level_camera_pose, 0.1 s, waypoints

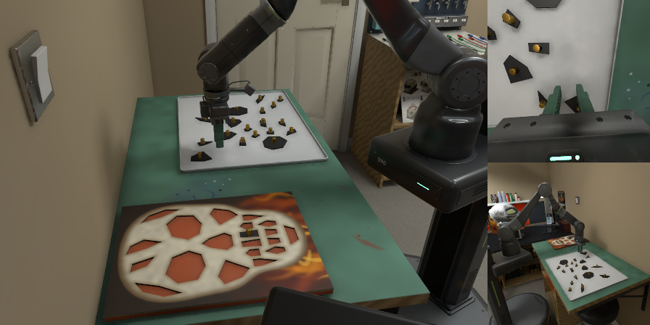R -71 526 1008, 1 100 0, 19 0 -98, 27. Base. Camera 571, 0 51 86, 100 0 0
R482631502501600500519500402027 B500500500

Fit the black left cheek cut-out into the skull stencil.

R470631495500600500507500400027
